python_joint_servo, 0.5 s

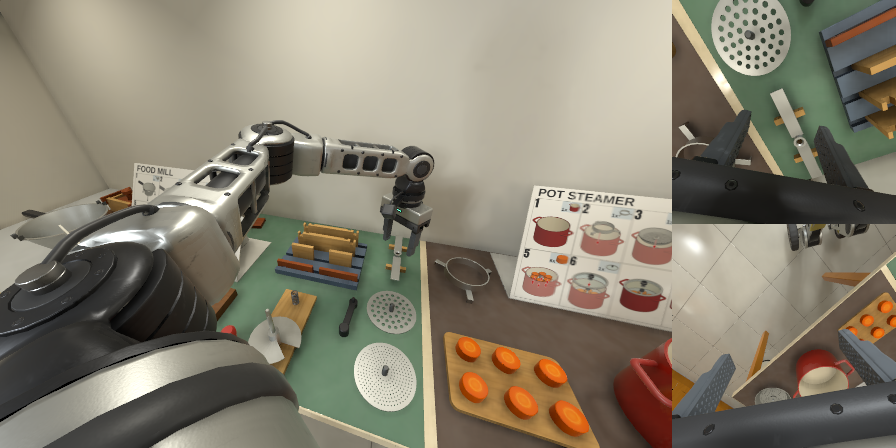R joints 10 130 22 109 -40 103 -151, 282 -321 432, 0 0 -100, 0 100 0, 110. L joints 98 47 -106 79 97 -81 26, 522 294 140, 0 0 -100, 10 100 0, 68. Torso joints 474. Base. Head 48 34. Camera 99 66 504, 55 62 -56, 74 -67 0
right.servo_j([0.176, 2.269, 0.386, 1.900, -0.703, 1.791, -2.633])
right.gripper.move(0.110)
left.servo_j([1.706, 0.812, -1.844, 1.379, 1.697, -1.417, 0.446])
left.gripper.move(0.068)
torso.move(0.474)
base.move(0.000, 0.000, 0.000)
head.move(0.838, 0.594)

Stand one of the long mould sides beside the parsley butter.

right.servo_j([0.176, 2.270, 0.387, 1.900, -0.703, 1.790, -2.632])
left.servo_j([1.704, 0.839, -1.841, 1.380, 1.692, -1.420, 0.383])
left.gripper.move(0.065)
head.move(0.835, 0.594)
